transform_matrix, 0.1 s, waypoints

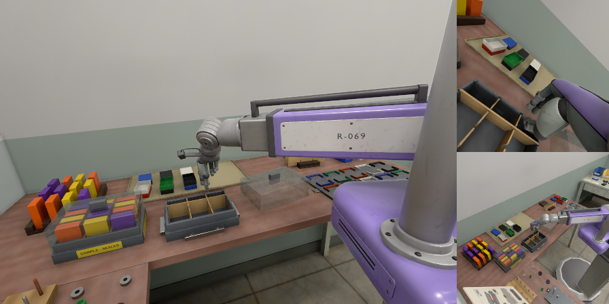R 383 520 101, -1 -1 -100, 96 29 -1, 13, tips 15 34 122, 24 62 123, 6 62 123, -9 31 78, -18 32 70. Base. Camera -283 418 441, 95 2 -33, 1 -100 -5
matrix: -0.287 0.958 -0.005 0.383 0.958 0.287 -0.010 0.520 -0.008 -0.008 -1.000 0.101; gripper: 0.013; thumb: 0.015 0.034 0.122; index: 0.024 0.062 0.123; middle: 0.006 0.062 0.123; ring: -0.009 0.031 0.078; little: -0.018 0.032 0.070
base: 0.000 0.000 0.000

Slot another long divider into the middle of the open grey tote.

matrix: -0.297 0.955 0.000 0.414 0.955 0.297 -0.003 0.489 -0.002 -0.001 -1.000 0.101; thumb: 0.015 0.033 0.122; little: -0.018 0.032 0.071
base: 0.000 0.001 0.000
